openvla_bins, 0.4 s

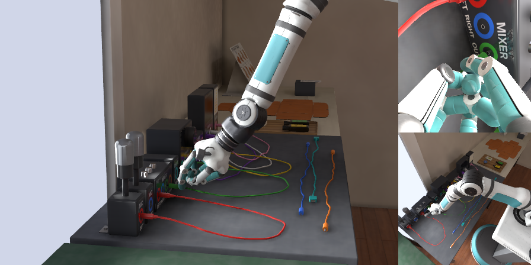R -35 138 1609, -64 72 26, -8 -40 91, 14, tips 0 15 123, 7 -5 146, 3 9 147, 16 -11 102, 22 8 79. Base. Camera 519, 0 -98 -21

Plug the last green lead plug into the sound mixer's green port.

124 128 128 128 128 128 32 128 128 128 129 128 129 129 129 129 128 128 128 128 128 128 128 128 128
